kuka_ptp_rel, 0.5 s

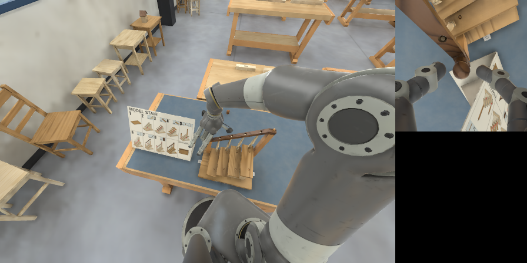R joints -32 19 25 116 -26 55 -126, 336 380 234, 0 0 -100, -100 9 0, 43, tips 0 -34 176, 30 124 158, 0 32 178, -30 122 160. Torso joints 871. Base. Camera -5 200 866, 42 33 -84, 62 -78 0

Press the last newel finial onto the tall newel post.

PTP_REL {A1 1.03, A2 -2.20, A3 0.31, A4 -2.29, A5 1.49, A6 4.51, A7 -0.40}
GRIP(43.5)
SET_index({index_x 0.0, index_y -1.6, index_z 0.8})
